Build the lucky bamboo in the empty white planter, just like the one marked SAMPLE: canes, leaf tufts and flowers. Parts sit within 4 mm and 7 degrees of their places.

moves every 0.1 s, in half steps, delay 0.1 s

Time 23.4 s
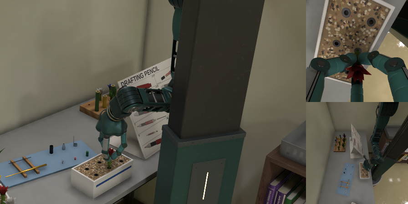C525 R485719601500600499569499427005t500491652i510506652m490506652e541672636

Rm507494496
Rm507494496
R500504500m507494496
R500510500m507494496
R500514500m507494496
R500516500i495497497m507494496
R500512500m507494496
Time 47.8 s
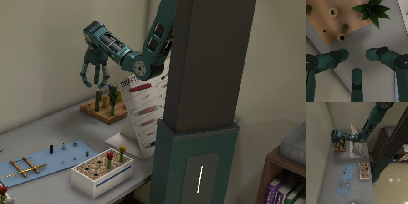C525 R462705713501600497492497400031t500476653i521512652m480512652e510658655

R551514584503538501500
R550514573503534501500
R546514562503528501500
R534512543503520501500
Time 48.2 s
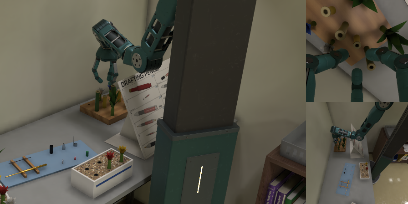C525 R472708730500600499466499406031t500476653i521512652m480512652e509655664

R523510526503514501500
R511506512
hold
hold
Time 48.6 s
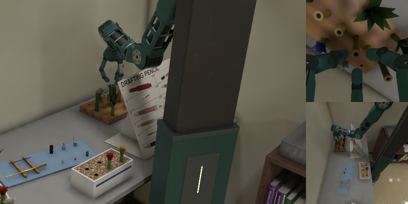C525 R478710737499600500455499411031t500476653i521512652m480512652e509654668

hold
R500516500
R500534500t500503500i498499500m502499500
R499544498t500502499i498499499m502499499
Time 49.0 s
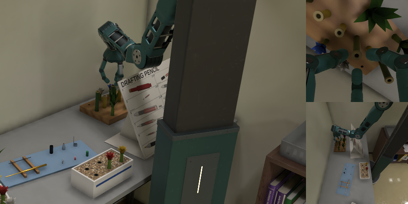C525 R478711737500600500455500411031t500476653i521512652m480512652e509654668

R499542498t500505498i494496497m507496497
R499532498t500502500i497498500m502499500
R500522500t500502499i497499499m502499499
R500510500t500505498i495497498m505497498
